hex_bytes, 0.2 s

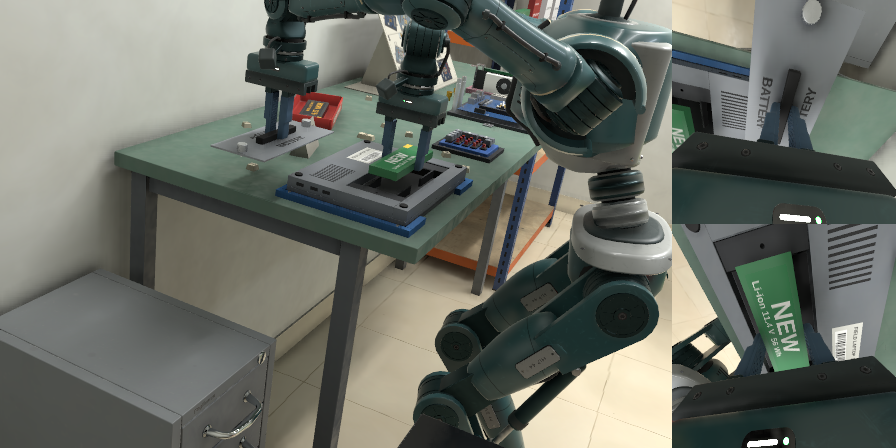R 168 391 1248, -1 100 0, -89 0 46, 52. L -55 355 1208, 1 100 0, -89 0 45, 13. Base. Camera 461, 5 39 92, 99 -12 0

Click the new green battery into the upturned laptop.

8038078118008008009EE800800800800800800FFC800800800
